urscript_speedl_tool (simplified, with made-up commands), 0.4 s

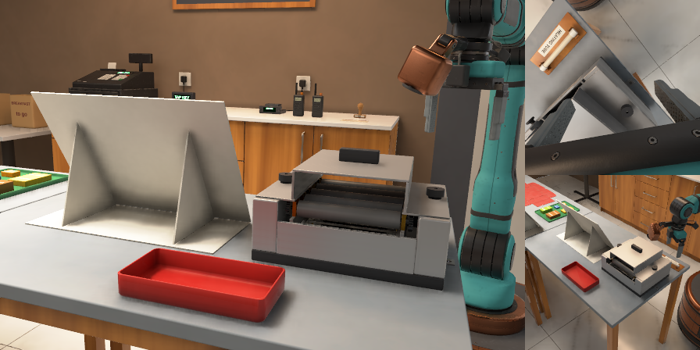R 363 91 858, 0 100 0, 67 0 -75, 110. Camera 296, 1 21 98, 100 -3 0

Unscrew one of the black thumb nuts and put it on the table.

speedl(in_tool([-0.039, 0.005, 0.000, 0.00, 0.00, 0.26]), a=5)
rq_move(112)
